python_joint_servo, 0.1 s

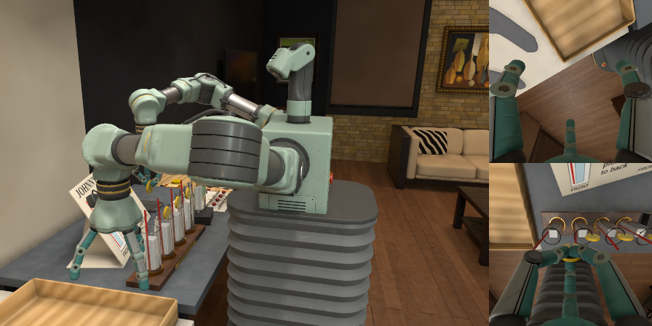R joints 114 13 -105 92 -96 97 -15, 478 -5 295, 0 0 -100, -49 -87 0, 4, tips 0 -10 145, 7 1 145, -12 6 147. L joints 1 110 0 124 -102 96 -87, 320 440 271, 0 0 -100, 0 -100 0, 142, tips 0 82 147, 71 -41 147, -71 -41 147. Torso joints 439. Base. Camera -65 1047 670, 21 -94 -26, -97 -22 1
right.servo_j([1.991, 0.218, -1.824, 1.608, -1.675, 1.689, -0.268])
right.gripper.move(0.004)
right.move_thumb(0.000, -0.010, 0.145)
right.move_index(0.007, 0.001, 0.145)
right.move_middle(-0.012, 0.006, 0.147)
left.servo_j([0.023, 1.915, 0.001, 2.163, -1.778, 1.679, -1.516])
left.gripper.move(0.142)
left.move_thumb(0.000, 0.082, 0.147)
left.move_index(0.071, -0.041, 0.147)
left.move_middle(-0.071, -0.041, 0.147)
torso.move(0.439)
base.move(0.000, 0.000, 0.000)

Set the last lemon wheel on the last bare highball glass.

right.servo_j([1.923, 0.159, -1.817, 1.660, -1.715, 1.621, -0.121])
right.gripper.move(0.000)
right.move_thumb(0.000, -0.005, 0.142)
right.move_index(-0.003, -0.002, 0.140)
right.move_middle(0.002, 0.000, 0.140)
left.servo_j([0.019, 1.916, 0.006, 2.163, -1.777, 1.678, -1.514])
